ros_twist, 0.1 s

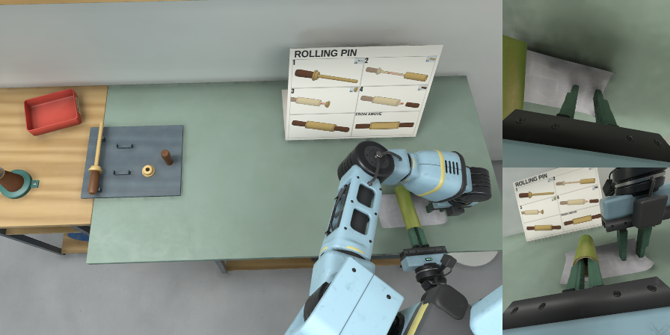R 398 160 56, 71 68 -19, 69 -72 1, 8. L 506 125 13, 0 -1 -100, 69 -73 0, 28. Base. Camera -76 362 1097, 29 23 -93, 63 -78 0

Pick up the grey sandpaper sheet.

right_twist: {linear: {x: 0.000, y: 0.000, z: 0.000}, angular: {x: 0.00, y: 0.00, z: 0.00}}
right_gripper: {position: 0.022}
left_twist: {linear: {x: 0.004, y: 0.003, z: 0.000}, angular: {x: 0.00, y: 0.00, z: 0.00}}
left_gripper: {position: 0.019}
cmd_vel: {linear: {x: 0.000, y: 0.000}, angular: {z: 0.00}}
